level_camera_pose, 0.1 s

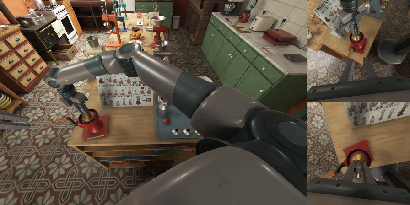R -405 577 392, 0 100 0, 95 0 -32, 27. L -578 468 262, 40 86 30, 60 0 -80, 36. Base. Head -32 50. Camera 1599, 0 77 63, 100 0 0
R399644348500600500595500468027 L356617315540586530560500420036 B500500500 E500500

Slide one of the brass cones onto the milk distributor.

R399645348500600500595500468000 L355617315
